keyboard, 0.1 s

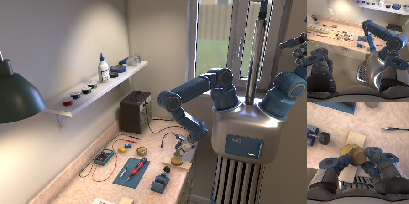R 136 897 1209, -54 81 21, 21 -12 97, 17, tips 0 -21 115, 18 21 118, -17 17 117. L 524 213 902, -83 55 12, 9 -9 99, 115, tips 0 72 116, 15 -71 117, -15 -71 117. Camera 1001, -1 42 91, 100 3 0

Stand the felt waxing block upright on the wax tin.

R> a2 f2 s4 q1 x14
